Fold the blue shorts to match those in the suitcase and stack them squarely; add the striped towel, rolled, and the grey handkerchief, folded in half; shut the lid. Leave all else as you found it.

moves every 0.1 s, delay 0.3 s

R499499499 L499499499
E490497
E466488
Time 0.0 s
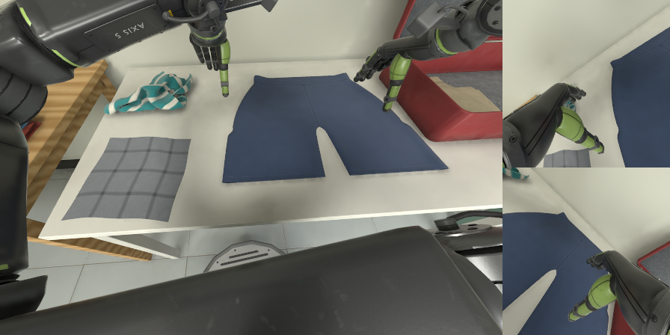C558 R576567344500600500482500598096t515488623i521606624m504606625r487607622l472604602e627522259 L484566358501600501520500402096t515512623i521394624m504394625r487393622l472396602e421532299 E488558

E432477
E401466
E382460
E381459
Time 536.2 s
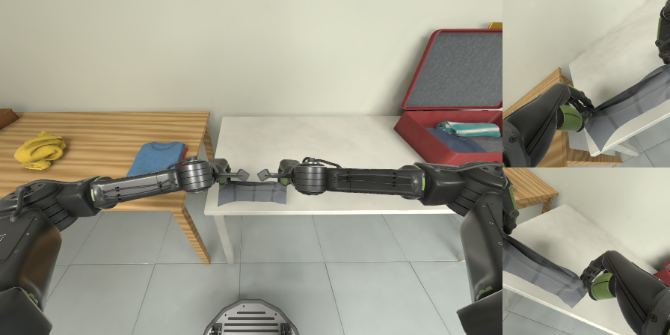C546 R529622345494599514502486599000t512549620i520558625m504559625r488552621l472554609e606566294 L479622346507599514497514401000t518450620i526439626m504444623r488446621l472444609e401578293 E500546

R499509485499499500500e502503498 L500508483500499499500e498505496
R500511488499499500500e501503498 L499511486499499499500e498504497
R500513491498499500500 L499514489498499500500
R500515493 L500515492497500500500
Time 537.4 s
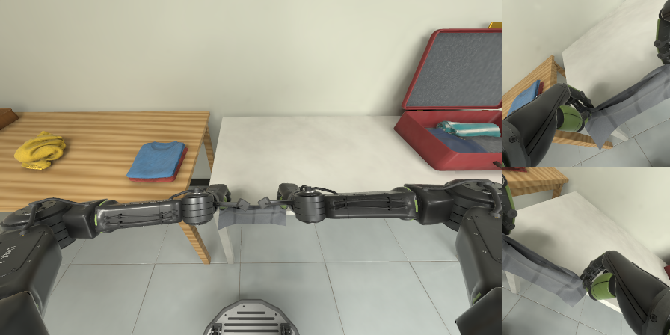C546 R529639335493600506500494600000t512549620i520558625m504559625r488552621l472554609e606574292 L479639334507600506500506400000t518450620i526439626m504444623r488446621l472444609e401587289 E500546

R500512513491499500500 L500511513492499499500
R500510514491499500500m501489495 L500510514492499499500
R500509515492499500500 L500509514492499500500e509496509
R500507517493499500500 L500507515492499500500
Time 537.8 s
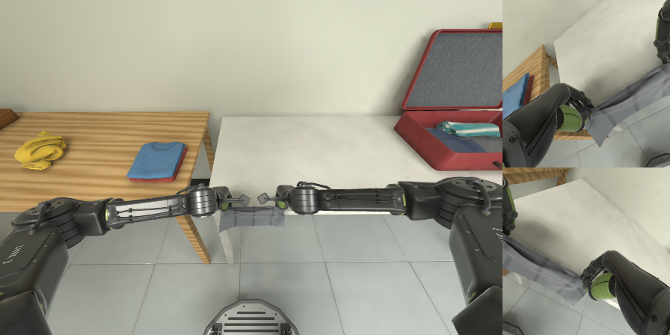C546 R529646338493600496499504600000t512549620i520558625m504559625r488552621l472554609e604574294 L479645336507600496501496400000t518450620i526439626m504444623r488446621l472444609e403587291 E500546

R500506518493499500500 L500505516493499500500
R499504518492499500500 L499504517493499500500
R500503518493499500500 L500502517493499500500
R500501519493499500500 L500501517493499500500
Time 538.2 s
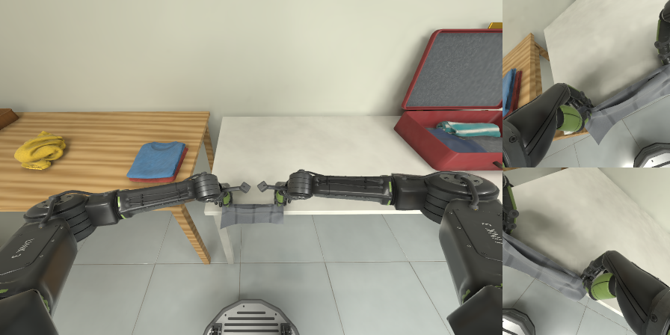C546 R529650345494598482497518598000t512549620i520558626m504559625r488552621l472554609e598574298 L479650343508598482503481402000t518450620i526439626m504444623r488446621l472444609e408586295 E500546

R500501518493499499500t507523487 L500501516493499500500
R500500515495499499500 L500500513495499499500
R500500510497499500500 L500499509497499499500
R500499504 L499499504498500500500
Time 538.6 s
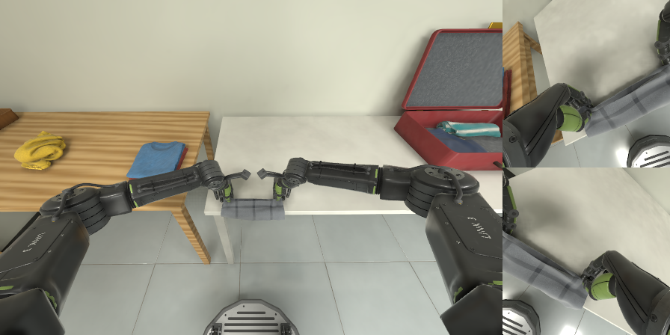C546 R529652353494595470496530595000t512549620i520558626m504559626r488552621l472554609e592573302 L479652351508595471504470405000t518449620i526439626m504444623r488446621l472444609e414585299 E500546

R500499500
hold
L501499499501500500500
L500499499
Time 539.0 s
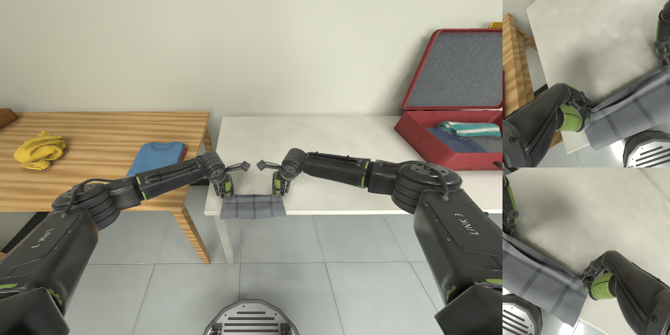C546 R529652357495594466495534594000t512550620i520558626m504559626r488552621l472554609e589574302 L479652354509594466504465406000t518449620i526439626m504444623r488446621l472444609e416585300 E500546

L500499499
hold
hold
hold
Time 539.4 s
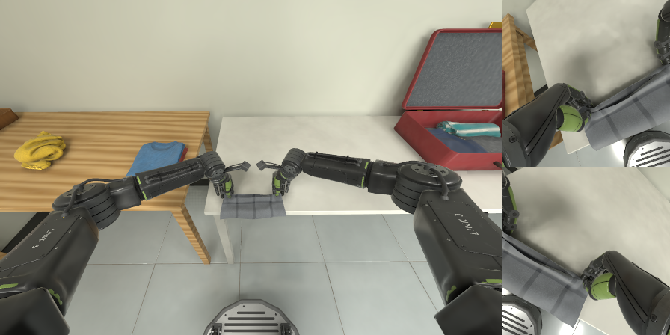C546 R529652357495594466495534594000t512550620i520558626m504559626r488552621l472554609e589574303 L479652354509594466504466406000t518449620i526439626m504444623r488446621l472444609e416585300 E500546

L500499500
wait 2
L500499499
hold
R500499498499501500500 L500499499499500500500
R500499495497502500500 L500499499497501500500
R500499493496502500500e497498502 L500499500497502500500
R500500493496502500500e497497502 L500500500497502500500
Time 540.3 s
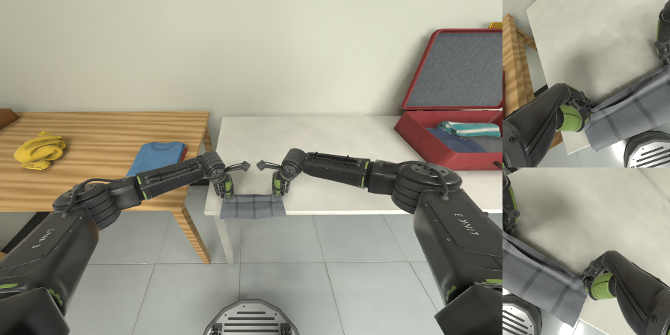C546 R529652357495594466495534594000t512550620i520558626m504559626r488552621l472554609e589574303 L479652354509594466504466406000t518449620i526439626m504444623r488446621l472444609e416585300 E500546

R500499496 L499500500498502500500
R500499497499501500500 L499499499
hold
hold
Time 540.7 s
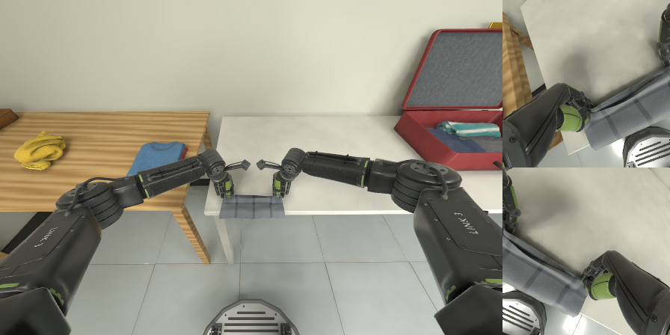C546 R529653355494592461498539592000t512550620i520558626m504559626r488552621l472554609e589573303 L479653354508592462502461408000t518449620i526439626m504444623r488446621l472444609e418585300 E500546

hold
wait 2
R500499501502500500500t506520489i499481492m501490495r500501500 L500499501501500500500t501481489i494520492
R500499502503500500500t504506497i500489496m500494497r500504500l500503500 L500499502502500500500t499495497i494513496m500501500r499497500l500497500
R500499502503500499500t503490503i501498499m500499499r500507500l500507500 L500498503503500501500t498511503i496505499m500497502r500494500l500495500
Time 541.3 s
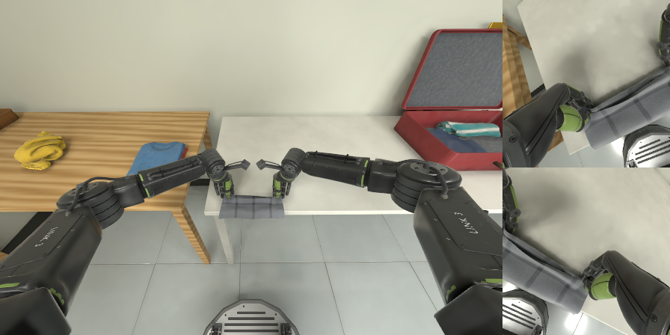C546 R529652354493592461499539592000t512550620i520558626m504559626r488552621l472554609e589573303 L479652354508592461501461408000t518449620i526439626m504444623r488446621l472444609e418585300 E500546

R501499502503501499500t503482505i501504500m501503500r500509500l500509500 L500498502503500501500t499519504i497498499m500493502r500491500l500492500
R501498502503501500500t504481505i500506500m501504500r500508500l500507500 L500498502503501500500t499520504m500493501r500494500
R500498502503500500500t502487502m500505500r500506500l501505500 L500498502503501500500t499514502i499494500m500494501r500495500l500495500
R500498501504500500500t500493500i500505500m500504500r500505500l501505500 L500498502503500500500i500495501m500496501r500496500l500495500
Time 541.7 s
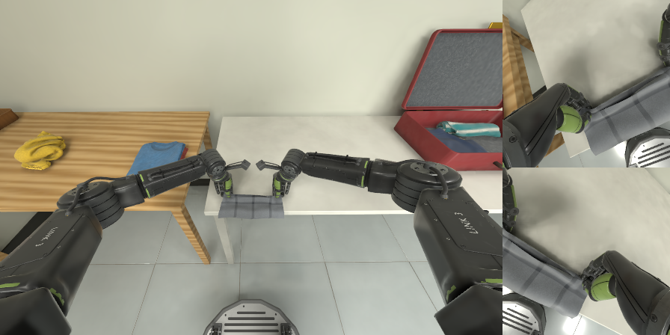C546 R529653356494593464499536593000t513544621i521557625m504559625r488557621l472559609e589573303 L479652356507593464502464407000t516455621i522442625m504442624r488442621l472440609e418585301 E500546

R499497501504500500500m500504500r500504500l500505500 L500498501503500500500t500504500i500495500m500495500r500495500l500494500
R500497501503501500500t499497500i500504500m500504500r500504500l500505500 L500498500503501500500r500496500
R500496501503501500500t500496500i500504500m500504500r500504500l500505500 L500497500504501500500t500503500i500496500m500496500r500496500l500496500
R500491500506500500500t500497500m500503500l500503500 L500490501506500500500
